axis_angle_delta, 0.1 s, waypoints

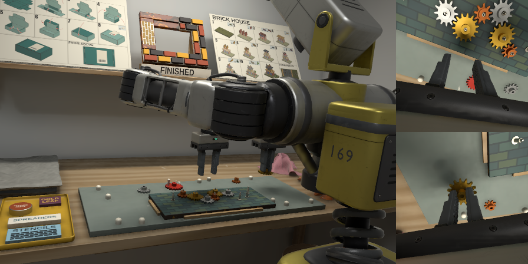R 441 -176 94, 0 0 -100, -1 100 0, 14. L 443 49 96, 0 0 -100, -11 99 0, 38. Base. Camera -444 549 404, 87 -45 -18, -44 -89 9

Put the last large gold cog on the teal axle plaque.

right position: -3.5 6.2 0.0; rotation: 0.04 0.11 0.99 2.1; gripper: 0.0
left position: 5.6 4.9 -1.4; rotation: 0.04 0.00 1.00 10.5
base: 0.0 0.0 0.0
